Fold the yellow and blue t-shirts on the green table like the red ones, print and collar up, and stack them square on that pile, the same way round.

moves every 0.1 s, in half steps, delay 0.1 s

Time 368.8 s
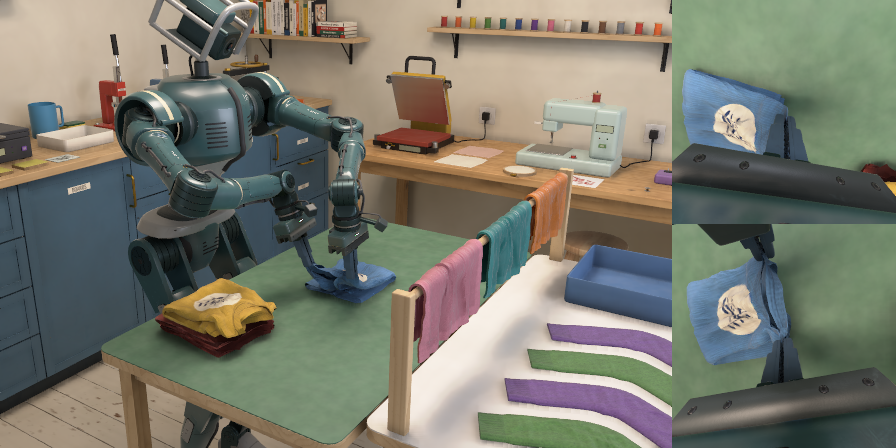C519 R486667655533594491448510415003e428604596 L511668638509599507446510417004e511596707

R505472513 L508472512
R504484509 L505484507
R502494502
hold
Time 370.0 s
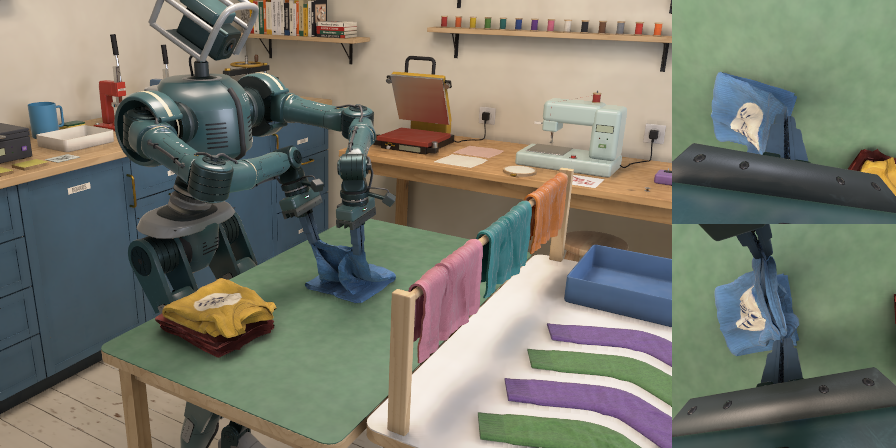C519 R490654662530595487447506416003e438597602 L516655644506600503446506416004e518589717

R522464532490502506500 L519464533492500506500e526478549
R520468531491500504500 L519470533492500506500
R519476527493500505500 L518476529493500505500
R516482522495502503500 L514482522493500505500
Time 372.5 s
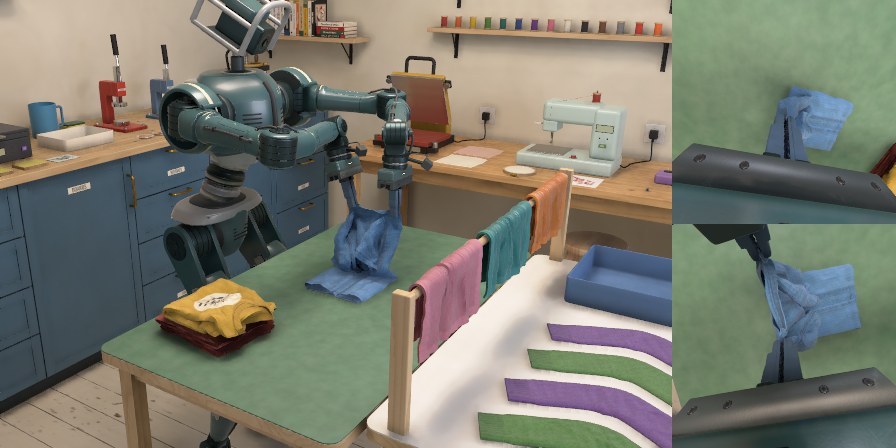C519 R516646704525594479445496416003e470591647 L542647686501600495446496416004e546586764

B500531500
B500527499
B500523500
B499519500
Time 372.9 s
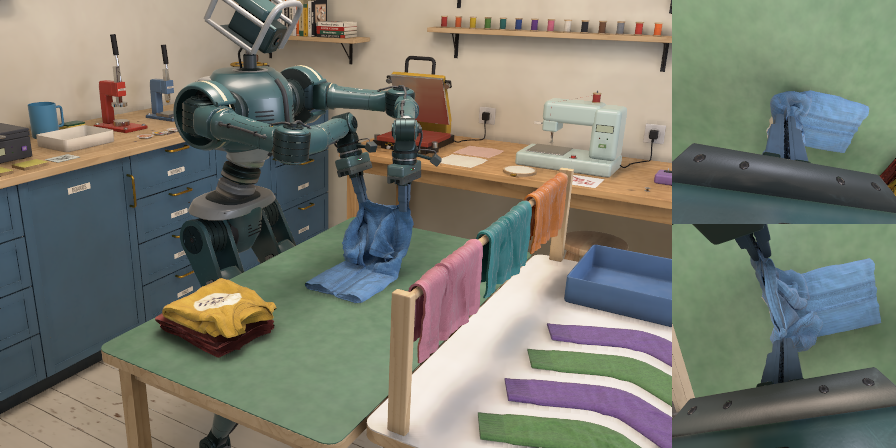C519 R523646714525594479445496417003e477591657 L548647696501600495446496416004e552586774

B499513500
B500508500
hold
hold
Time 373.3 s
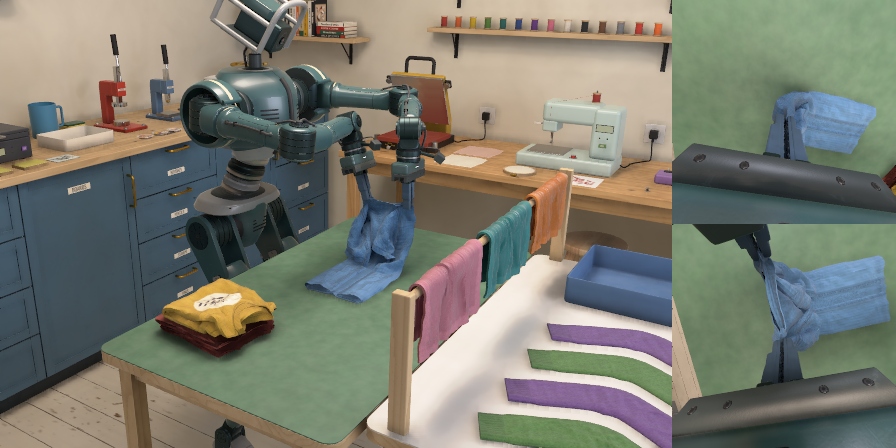C519 R525646717525594479445496417003e479591660 L551647700501600495446496416004e554586777

hold
hold
hold
hold
hold
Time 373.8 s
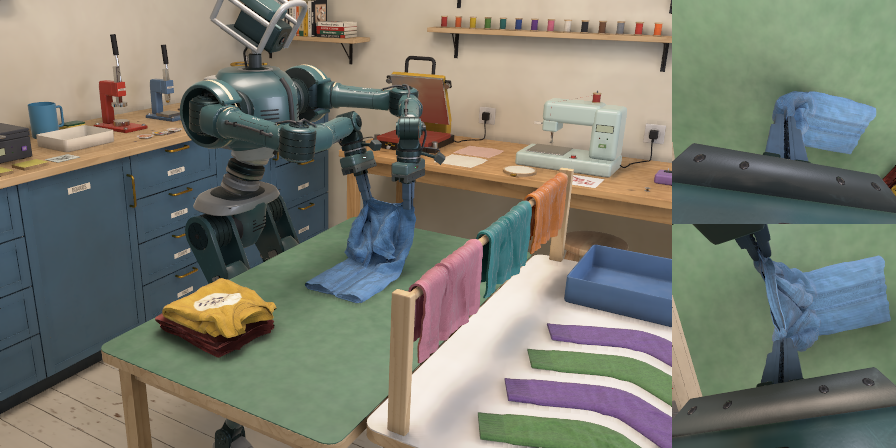C519 R525646717525594479445496416003e479591660 L550647700501600495446496416004e554586777

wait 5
R505506507 L505506507
R511512517498500502500 L511512517498500502500
R513518523 L515518524
R517520526498500502500 L516520528498500502500
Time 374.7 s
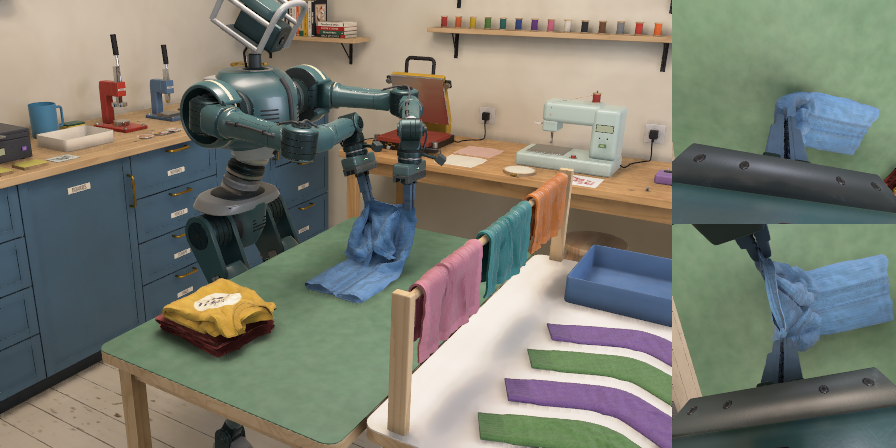C519 R527649720524594478445495417003e481593663 L553649703500600494446495416004e555587781

R518526529498500502500 L518526529498500502500
R518528531498500502500 L520530531495500503500
R519532533496502501500 L519534533
R520534531496502501500 L519534533495502503500
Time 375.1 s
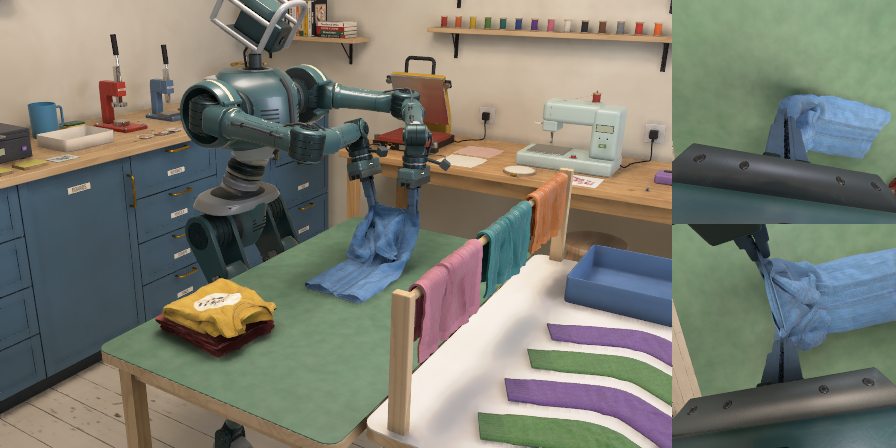C519 R530654726523594476445492417003e485595671 L556655709499600492446492416004e557591788

R520538531497500503500 L519538533
R520540531497500503500 L522538532495500503500
R520544531 L520542531
R518544529496500501500 L520544531495500503500
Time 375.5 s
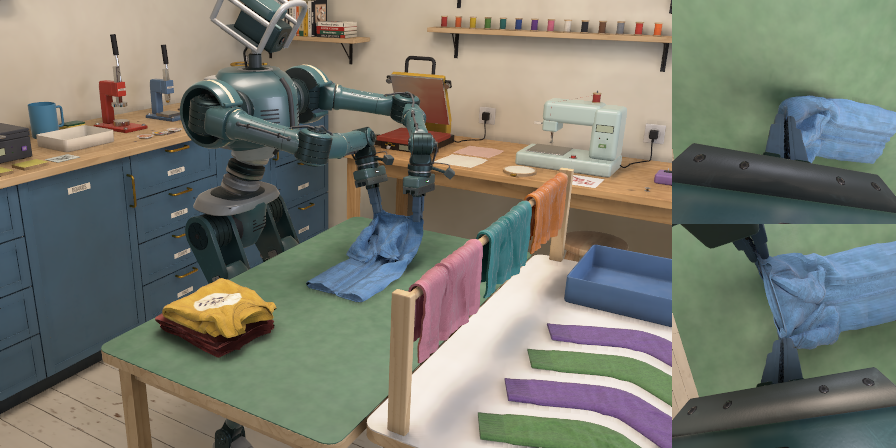C519 R534663733521594473445489417003e488600681 L560663716497599489446489417004e557595796

R517544524496500501500 L516546528495500503500
R513544523495502503500 L515546526e499514524
R512544521 L512544521498500502500
R510542519498500502500 L511542517497500503500
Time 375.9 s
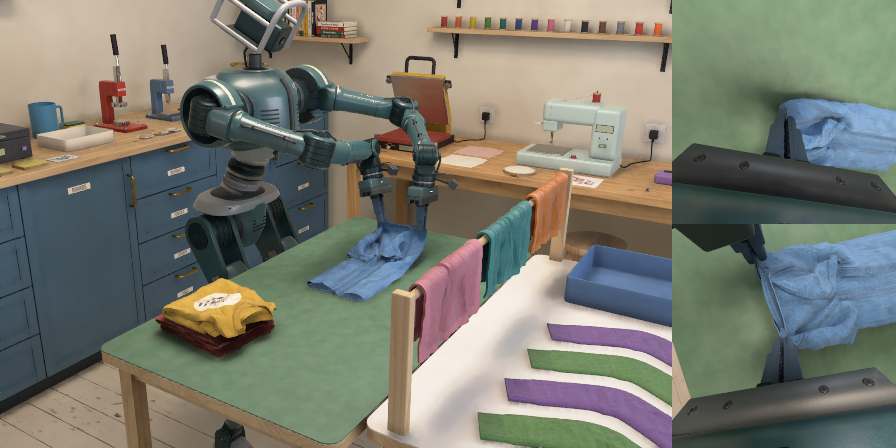C519 R538673738519593470444485418003e490604690 L563674721495599486446485417004e557599801

R509540514498500502500 L509540514497500503500
R508538512498500502500 L508536512497500503500
R506532510 L506532510
R505526507498500502500 L505526507
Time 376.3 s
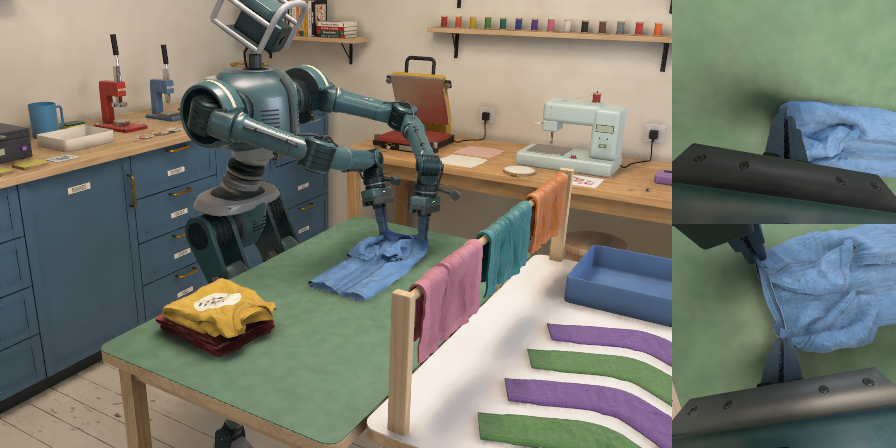C519 R539680740519593469444484419003e490608696 L565680724492599485447483417004e556603802

R502516502 L503516505
R500506502500500500500
hold
hold
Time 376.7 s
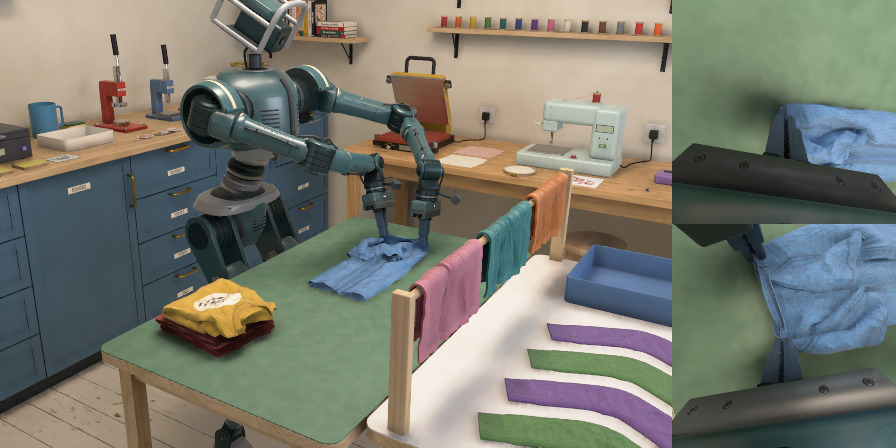C519 R539682741518593468444483419003e490609697 L565682724493599485447483417004e555604803

R500498500500500500531 L500500500500500502530
hold
hold
hold
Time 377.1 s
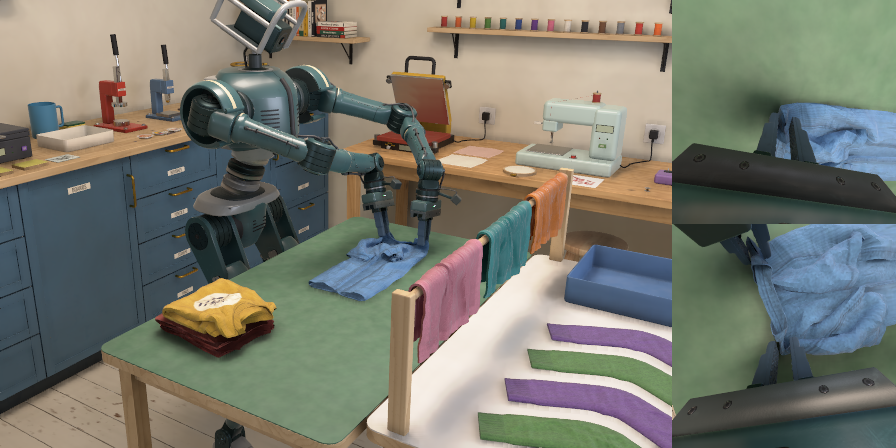C519 R539682741518593468444483419027e490609697 L565682724492598484447482417026e555604803

hold
hold
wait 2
R502502500 L500500500500500498500
R503502505505500497500 L503502505505500495500
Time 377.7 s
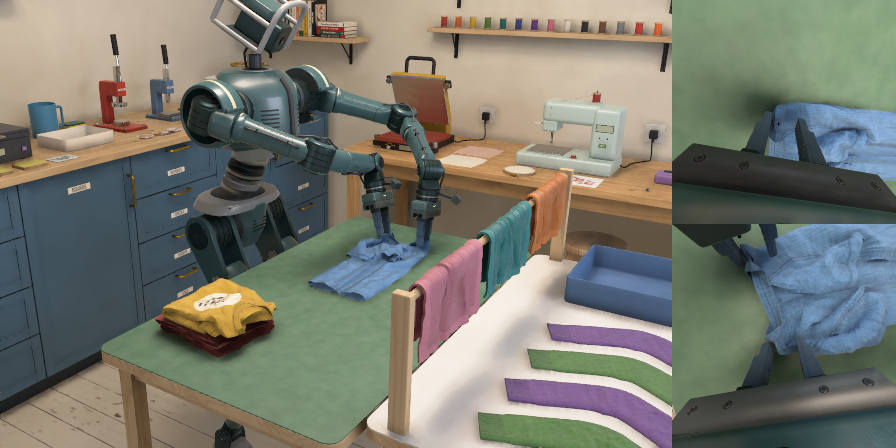C519 R539682741518593468444483419034e490609697 L565682724492598485447483417034e555604803

R506502510512498492500 L506502510510500494500
R508502510517496489500 L508502510514500491500
R508502510519496488500 L508502510517500489500
R508500512519496488500 L506500510519500488500
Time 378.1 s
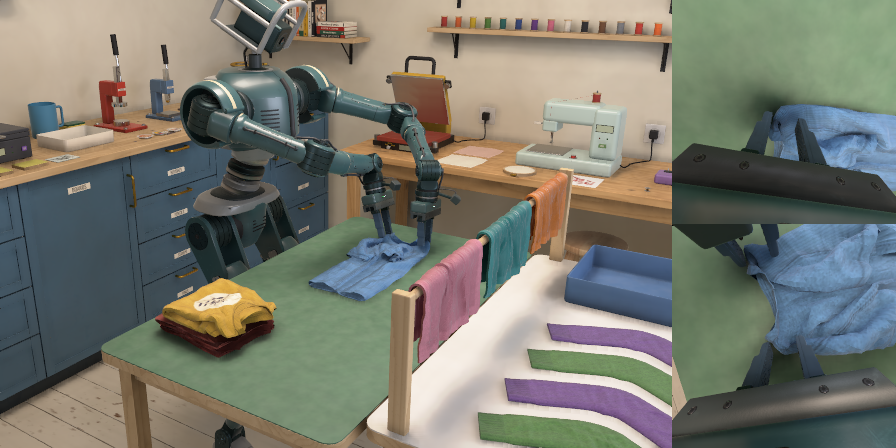C519 R540682743525594479445495416034e489610693 L566683726498600494446494416034e556603800

R508496510517498489500 L506496510517500489500
R505484507510498492500 L505482507510500494500
R503468507 L505468507
R503456505500500500500 L501456504e506472510
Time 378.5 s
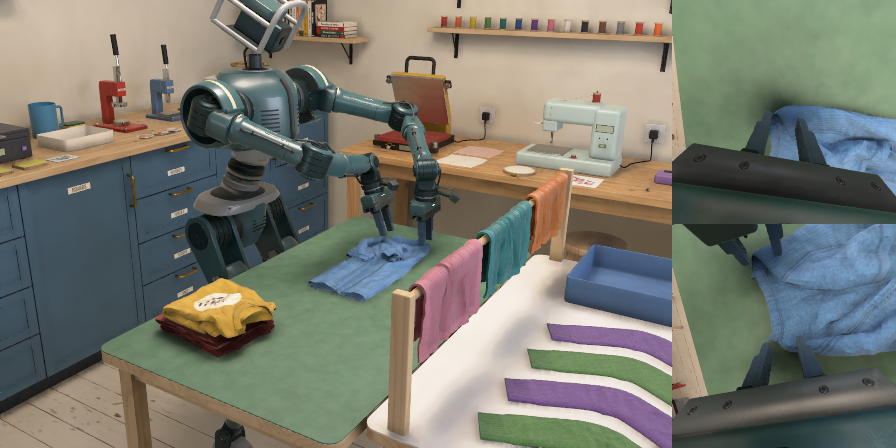C519 R542677745531594487447505416034e488609688 L568678728503600502446503416034e556600798

R500454500 L498454500
R489454485499500504500 L493454486500500502500
R478458472499500506500 L484458472
R466460459498500508500 L477460458499500504500
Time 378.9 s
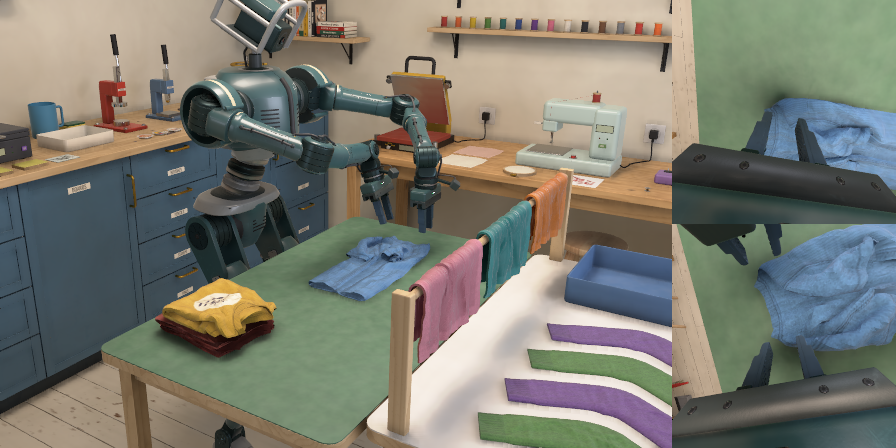C519 R539668741528595486446503416034e488604684 L565669724502600501446502416034e557595797

R458466449498502508500 L473466449497500503500
R457476445499502506500 L473474449
R459486448501500506500 L472486451500500502500
R460494450502500509500 L477494456
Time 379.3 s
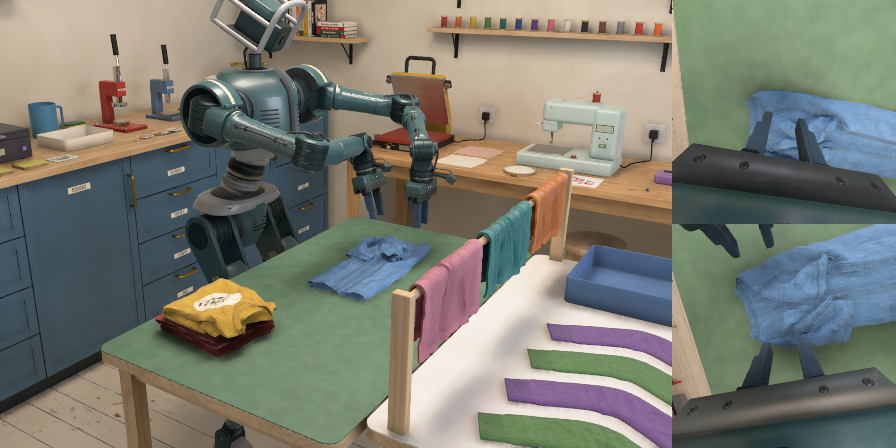C519 R530663730523596486446501416034e484601672 L560664714500600500446501416034e556594789

R464500453503500507500 L483500459500500502500
R467504458503500507500 L486502464
R468506460503500507500 L487502466
R473506465503500505500 L490504471e492496472
